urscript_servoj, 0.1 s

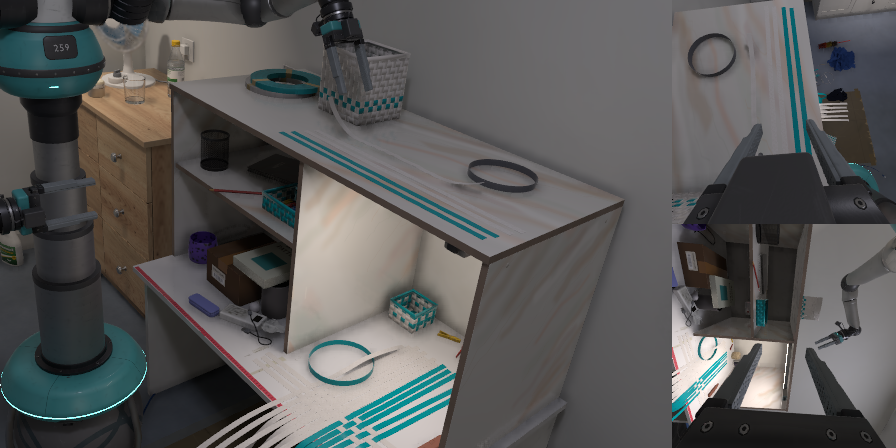R joints 56 52 -122 94 -154 -54 -76, 256 -32 964, 4 100 0, 1 0 100, 64. L joints 55 79 -31 88 80 -83 3, 455 474 1197, 50 0 -86, 0 -100 0, 64. Torso joints 369. Camera 1448 -496 1569, -64 62 -45, 65 75 11
servoj([0.9749, 0.9044, -2.1364, 1.6431, -2.6815, -0.9485, -1.3241]) # right
rq_move(52) # right
servoj([0.9517, 1.3820, -0.5443, 1.5335, 1.4000, -1.4516, 0.0585]) # left
rq_move(51) # left
set_torso([0.369])

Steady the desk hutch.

servoj([0.9700, 1.3708, -0.5388, 1.5632, 1.3927, -1.4815, 0.0919]) # left
